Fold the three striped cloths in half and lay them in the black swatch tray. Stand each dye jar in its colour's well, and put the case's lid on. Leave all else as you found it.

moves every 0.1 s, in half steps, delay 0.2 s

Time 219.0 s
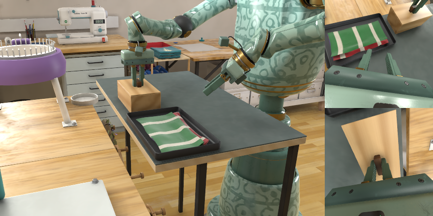C520 R478589543500600500406500467015e521542600 L533577493432571518526500597039e615510433

R502498501
R502496501
hold
R500496500
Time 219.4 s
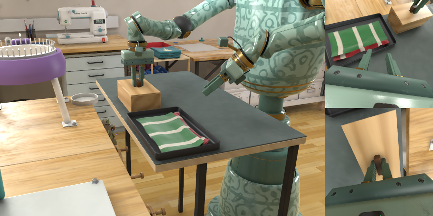C520 R478589543500600500406500467015e521542600 L533577493432571518526500597039e615510433

R500496500
hold
hold
hold
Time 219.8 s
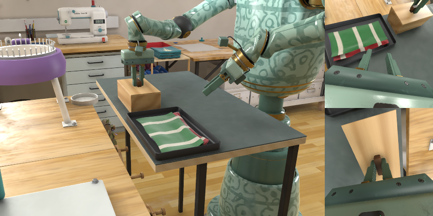C520 R478588543500600500406500467015e521542600 L533577493432571518526500597039e615510433

R502500501
R502504501
R500506500
R500504500
hold
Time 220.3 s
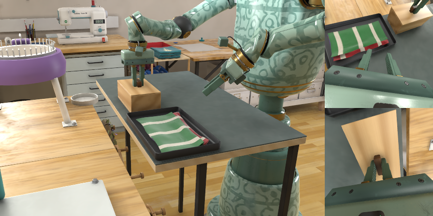C520 R478589543501600500406500467015e521542600 L533577493432571518526500597039e615510433

hold
R502504501499500502525
R502502501499500502527
R502500501
R500498500
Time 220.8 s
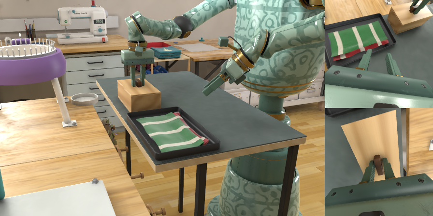C520 R478589543500600500406500467042e521542600 L533577493432571518526500597039e615510433

R500496500
hold
hold
hold
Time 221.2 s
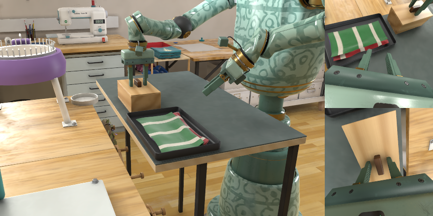C520 R478588543500600499406500467042e521542600 L533577493432571518526500597039e615510433

R502488501
R502476501500500500503
R502466501
R500460500
R500460500
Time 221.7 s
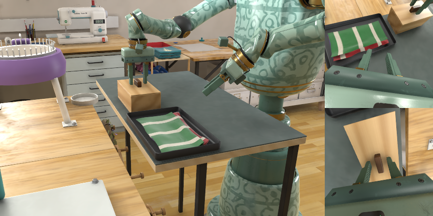C520 R478585543500600499406500467045e520541601 L533577493432571518526500597039e615510433

R501464503
R505468507500504500500
R510470515500508500500
R515472527500512500500
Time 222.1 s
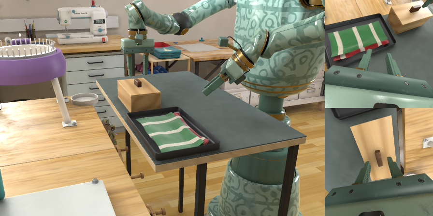C520 R478577543500600499405500467045e518538602 L533577493432571518526500597039e615510433

R520474537501518498500e480488551
R526476547501522498500e472474569
R530476552501526498500e474470577
R534478558501528498500
